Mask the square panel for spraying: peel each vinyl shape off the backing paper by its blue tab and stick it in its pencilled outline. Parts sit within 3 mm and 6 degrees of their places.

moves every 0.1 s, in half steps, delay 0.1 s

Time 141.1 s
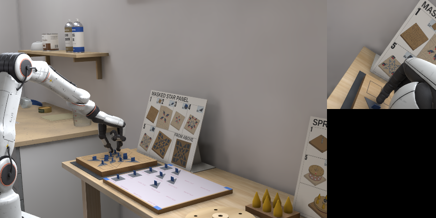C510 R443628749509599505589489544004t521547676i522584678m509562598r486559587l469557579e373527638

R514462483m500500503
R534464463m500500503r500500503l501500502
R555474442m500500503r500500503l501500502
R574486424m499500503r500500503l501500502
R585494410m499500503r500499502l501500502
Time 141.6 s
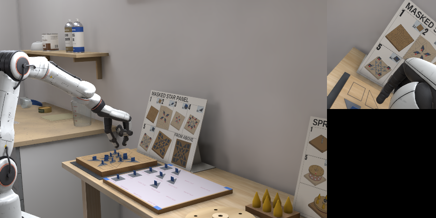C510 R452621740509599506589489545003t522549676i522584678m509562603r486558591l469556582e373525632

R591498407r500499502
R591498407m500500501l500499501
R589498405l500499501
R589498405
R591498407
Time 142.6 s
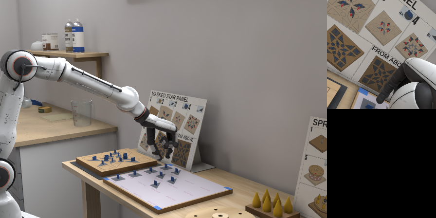C510 R500623691508599506589490544003t522549676i522584678m509562605r486557594l469555584e383524620

R554518443
R534510461
R517502480
hold
R498498499
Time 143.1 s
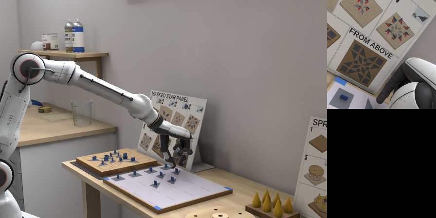C510 R511627680509599506589490544003t522549676i522584678m509562605r486557594l469555584e390526619

hold
R496500499t500501500i500498500
R494510500t499503500i500496500
R494518500501502498500i500496500
R496518499t500503500i501496500
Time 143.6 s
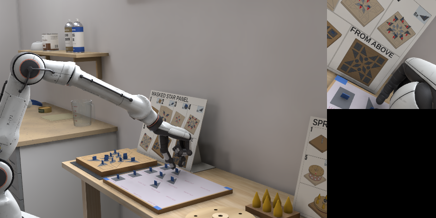C510 R510628680509599505589489544001t522550676i522582678m509562605r486557594l469555584e390526619

R496510499t500503500i500496500
Ri500496500
R498500499t500503500i500495500
Rt500503500
Rt500503501i500499500
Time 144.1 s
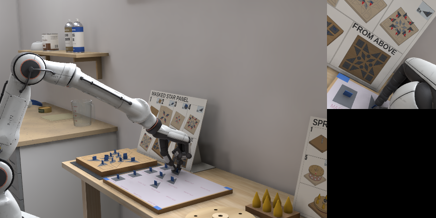C510 R510631680510599506590489543000t521555676i523576679m509562605r486557594l469555584e391526619

Rt500503501
Rt500499500i500498499
Rt500503498i501493498m500500499r500500499l501500499
R498494499t501507497i502490497m500500495r500500496l501501496
R498488499t501510497i502490497
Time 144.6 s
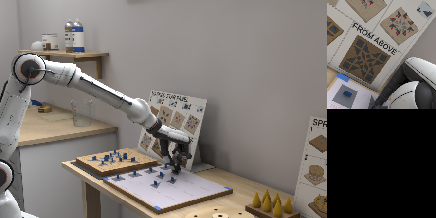C510 R510631680510599506590489543000t521555676i523574678m509562605r486557593l470555584e391526619

R497480500t501510497m500500495r500500496l501501496
R491470511m500500496r500500496l501501497
R479458524m500500496r500501496l501501497
R461458545m500500496r500501496l500501497
R444466565m500500496r500501496l500501497
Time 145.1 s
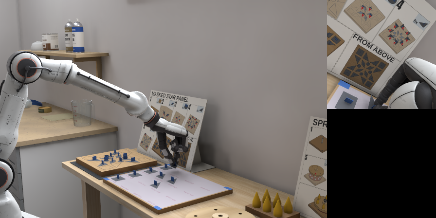C510 R507623684510599506590488543000t521556676i524573678m509562597r486558586l470557578e388525619

R435484579m500500496r500501496l500501497
R428492586m501500496r500501496l500501497
R423498592m501501496l500501497
R419498597r499502498
R417500600
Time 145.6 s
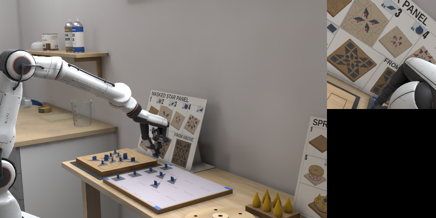C510 R489620707510599505590488543000t521556676i524573678m510563590r486559581l469559573e381524622

R417500600
R417504600
R419508597
R426512589
R436512574
